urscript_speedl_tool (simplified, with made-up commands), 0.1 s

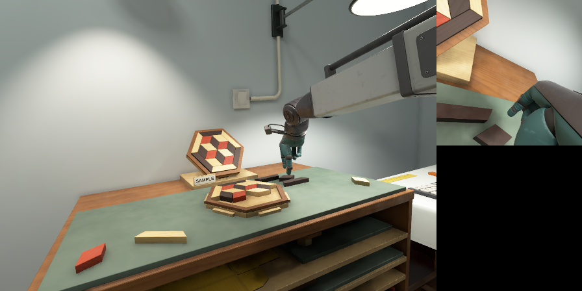R 228 191 767, 0 100 5, 11 -5 99, 31, tips 15 13 122, 15 82 123, 6 36 87, -8 32 78, -18 32 70. Base. Camera 1077, -1 13 99, 100 6 0

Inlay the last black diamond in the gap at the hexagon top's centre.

speedl(in_tool([0.002, 0.002, 0.029, 0.00, 0.00, 0.00]), a=5)
rq_move(190)
set_thumb([0.000, 0.020, 0.000])
set_index([0.000, 0.000, 0.000])
set_middle([0.000, 0.000, 0.000])
set_ring([0.000, 0.000, 0.000])
set_little([0.000, 0.000, 0.000])
set_base([0.000, 0.000, 0.00])
